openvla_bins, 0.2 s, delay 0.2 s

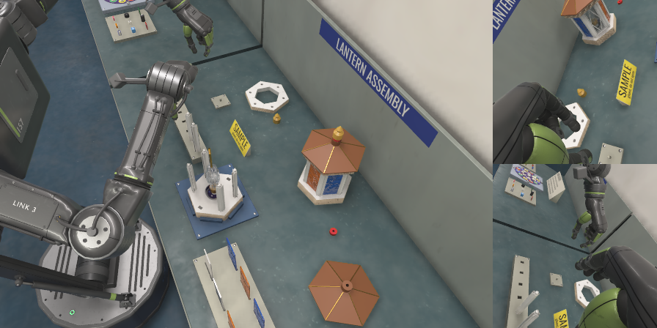R -172 -171 922, -5 40 91, 1 -91 40, 96, tips 15 -12 123, 21 106 124, 4 106 125, -13 107 122, -28 104 102. L -145 -355 1176, 1 61 80, -91 -32 25, 12, tips 15 -27 125, 15 -66 125, 6 -43 74, -10 -40 66, -22 -39 59. Base. Camera 1731, 0 -61 -80

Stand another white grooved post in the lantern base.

127 129 140 118 128 125 255 128 128 128 128 128 128 128 128 128 128 128 128 128 128 128 128 128 128 128 128 128 32 128 128 128 128 128 128 128 128 128 128 128 128 128 128 128 128 128 128
